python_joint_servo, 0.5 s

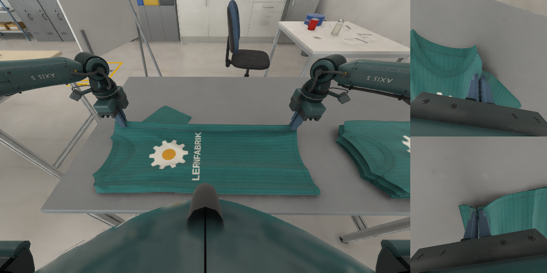R joints 101 52 -113 87 -82 76 123, 509 -321 865, -1 0 -100, -100 1 1, 5. L joints 100 48 -111 85 -82 76 124, 522 301 866, 0 0 -100, 100 -1 0, 4. Torso joints 337. Base. Head 0 49. Camera 108 0 1262, 66 0 -75, 0 -100 0
right.servo_j([1.760, 0.907, -1.970, 1.515, -1.432, 1.333, 2.144])
right.gripper.move(0.005)
left.servo_j([1.738, 0.846, -1.943, 1.478, -1.433, 1.332, 2.160])
left.gripper.move(0.004)
torso.move(0.337)
base.move(0.000, 0.000, 0.000)
head.move(0.001, 0.849)

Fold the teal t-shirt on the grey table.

right.servo_j([1.899, 0.986, -1.976, 1.657, -1.396, 1.433, 2.197])
right.gripper.move(0.006)
left.servo_j([1.876, 0.928, -1.951, 1.625, -1.394, 1.427, 2.216])
left.gripper.move(0.000)
torso.move(0.336)
